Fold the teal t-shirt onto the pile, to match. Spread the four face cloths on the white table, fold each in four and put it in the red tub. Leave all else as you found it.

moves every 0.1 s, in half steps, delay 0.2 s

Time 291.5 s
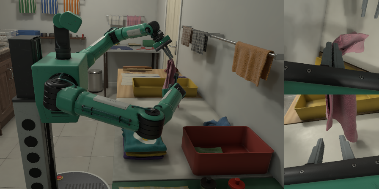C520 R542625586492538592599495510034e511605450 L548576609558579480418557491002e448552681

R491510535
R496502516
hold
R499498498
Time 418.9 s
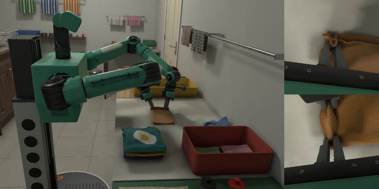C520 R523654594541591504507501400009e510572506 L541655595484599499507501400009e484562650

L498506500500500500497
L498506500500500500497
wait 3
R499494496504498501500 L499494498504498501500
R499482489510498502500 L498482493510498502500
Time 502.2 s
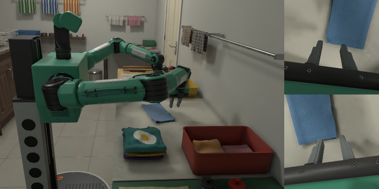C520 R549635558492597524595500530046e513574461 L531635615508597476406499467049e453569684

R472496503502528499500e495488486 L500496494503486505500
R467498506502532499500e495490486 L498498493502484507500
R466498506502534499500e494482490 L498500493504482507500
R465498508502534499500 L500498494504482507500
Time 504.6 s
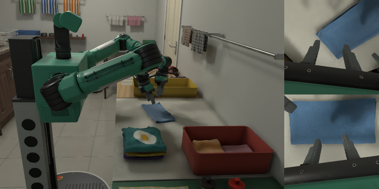C520 R518636579535593512540496409046e506549487 L531637609488599489459485410049e467560671

R487506528502506499500 L498506493507468504500
R486510530502502499500 L496508493507466504500
R486514530 L496510493507466504500
R485514533502502499500 L494514492507468504500
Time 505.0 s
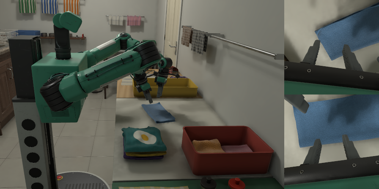C520 R516638585537592511534498406046e505549495 L531639608487599491482488402049e468559669

R487516534 L494516492507468504500
R489518536502502499500 L494518492508466502500
R489518536502502499500 L494518492508466502500e512492485
R489518534502502499500 L493516494507470504500
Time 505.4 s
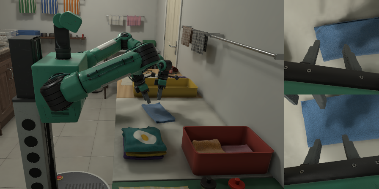C520 R513642593538592511533498405046e504553503 L530643607486599493507494400049e470558667

R492516533 L493514494507472504500
R493512527502500499500 L495512495506476501500
R495508519 L497508495504482501500e509516498
R498504510 L497502495
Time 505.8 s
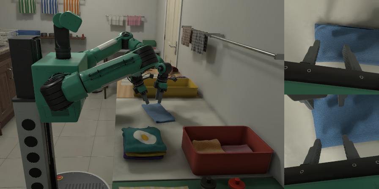C520 R512646600538592512532499405046e503556510 L529646606485599495527499404049e471557665

hold
hold
hold
hold
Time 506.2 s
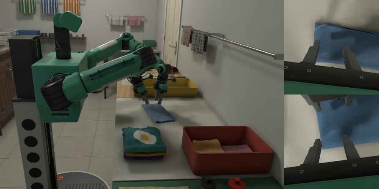C520 R512646602539591513532500405046e503557512 L529647606485599495531500405049e472558665

R497506495 L500508502
R497516495502502500500 L503516505
R497520495 L505522505
R498520493 L503522505500498500500
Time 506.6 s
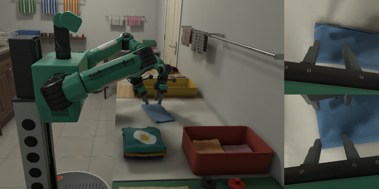C520 R512648601539591513531500405046e504558511 L529649606485599495531500405049e472559666

R496520493 L503520505
R495518495 L503518505
R497510497 L501510502
hold
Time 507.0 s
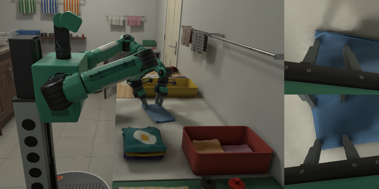C520 R511653600538591513531500405046e504560512 L531654608485599495531500405049e473562666

hold
R499498498
L498500500
R500502498 L498502500
R500504498 L497504497
R500504498 L497504497
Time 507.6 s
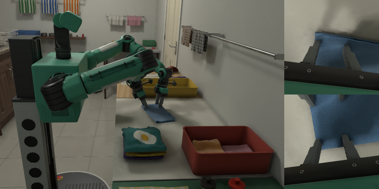C520 R511653600539591513531500405046e504561512 L531654608485599495531500405049e473562666

R502504499 L497504497
L499504498
R500504498 L498504500
hold
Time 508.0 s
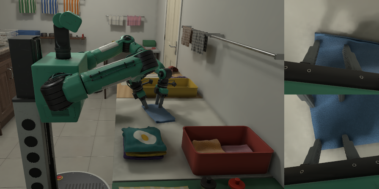C520 R512654600539591513531500405046e504561512 L530655608485599495532500405049e473563666

hold
R498504500500500500493 L499504498502500500493
hold
R500506498500500500493 L498506500
L496506499500500500493
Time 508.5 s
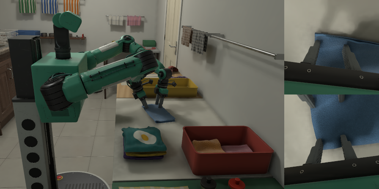C520 R512654600539591513531500405039e504561512 L530655608485599496531501405043e473563665

R500504498500500500493
R500506498 L498506500500500502493
R499506498500500502493
L498506500500500500493
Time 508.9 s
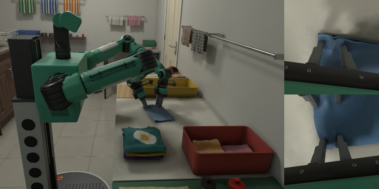C520 R512654600539591513531500405025e504561512 L530655608485599495532500405029e473563666

R498506500500500500493
L498506500500500500493
R499506498500500500495
L498506500500500500493
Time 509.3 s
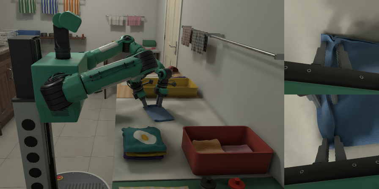C520 R512654600539591513531500405013e504561512 L530655608486599495532500405017e473563666

R499508498500500502497
L499506498501500502496
hold
L498506500500500500497
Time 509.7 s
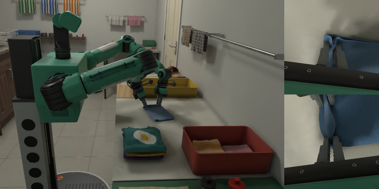C520 R512654600539591513531500405008e505561512 L530655608485599495532500405009e473563666

R499506498500500500497
R499506498500500500504 L498506500500500500497
R499508498
L498506500500500500497
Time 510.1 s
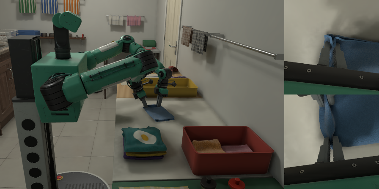C520 R512654600539591513531501405007e504561512 L530655608485599495532500405008e473563666

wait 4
L498508500
hold
L498506500
hold
hold
R499496496503498503500 L499494496503502503500
R502482492507498504500 L500482492509502504500
R504468484511500505500 L502466486514500503500
R503456478516500504500 L503454478516500504500
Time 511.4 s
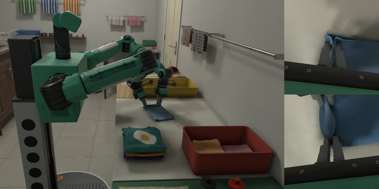C520 R512654600538591515532502405007e505561509 L530654608484599497531502405008e474562664

R505454472519498505500 L505452472519500507500
R511458466521498507500 L508458467521500507500
R515462458523498508500 L513464458523498508500
R517468451523498508500 L514468452525498508500
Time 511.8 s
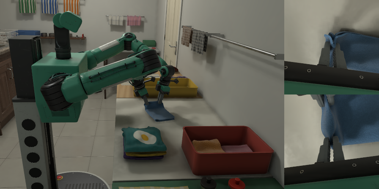C520 R514645596534590525532514406007e508558495 L532646603480598509531515406008e479555654

R518474445523498508500e511512400 L516476446525500508500
R519484443525498508500e506514396 L516484444525500506500
R519496443525498508500e504528394 L516496446525498506500
R518504445525498508500 L516506446525498508500
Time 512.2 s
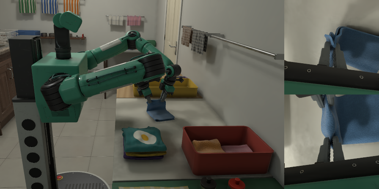C520 R518639585529587541532531411007e511559474 L535640593474593525530532410008e488552636

R518512447524500510500 L515514448525498508500
R515518450524500510500 L512518452525500508500
R512526460521500507500 L510526459521500507500
R508532467517498504500e492544449 L508532469517500504500
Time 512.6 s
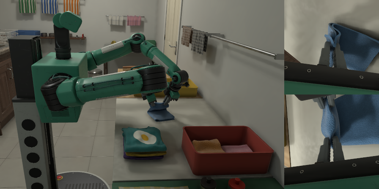C520 R522641573522580556529549418007e510569453 L539641581468586541529549418008e495557616

R507532479512500503504e495534464 L505534481512500503500
R503526486507500504500 L503528488508500502500
R501514494503500503500 L501516496
R500504498502500500500 L498504500502500500500
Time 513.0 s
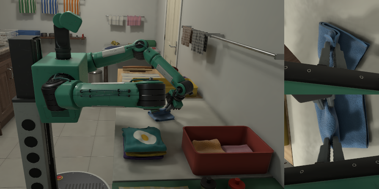C520 R524648567519574565528559424007e509577444 L541648575465579550527559424008e499564605

hold
hold
hold
hold
